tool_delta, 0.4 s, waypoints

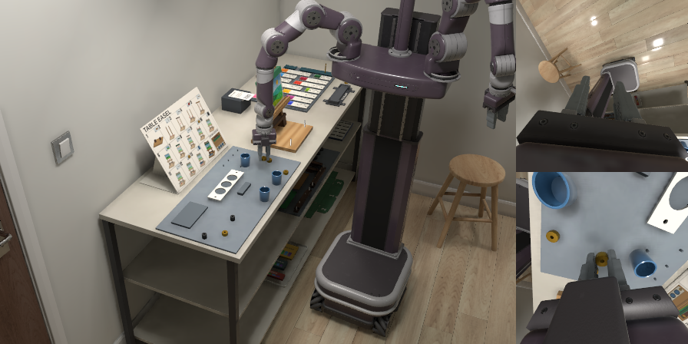R 27 1238 1958, 0 100 0, -99 0 -11, 21. L 798 888 1632, 20 96 18, -81 27 -52, 40. Base. Camera 2112, 0 56 83, 100 0 0

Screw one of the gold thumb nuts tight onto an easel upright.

R500500466500500500479 L500500500 B500500500
